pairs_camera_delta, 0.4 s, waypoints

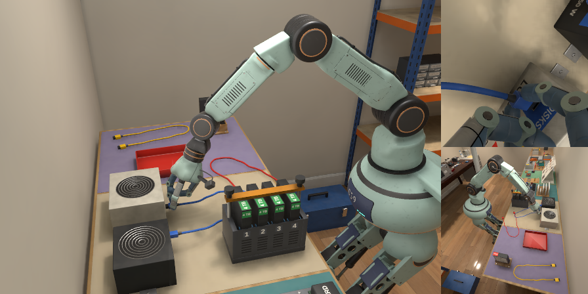R -131 165 1135, -35 89 28, -89 -23 -40, 22, tips 0 27 100, 15 8 145, -12 4 142. Base. Camera 757, -2 -87 -49

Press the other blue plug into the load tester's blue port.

position x=-6 y=+0 z=-1 rotation rx=-0.1 ry=-0.1 rz=+0.2 grip=-15 thumb thumb_x=+0 thumb_y=+1 thumb_z=+1 index index_x=-7 index_y=-1 index_z=-2 middle middle_x=+7 middle_y=+0 middle_z=-3
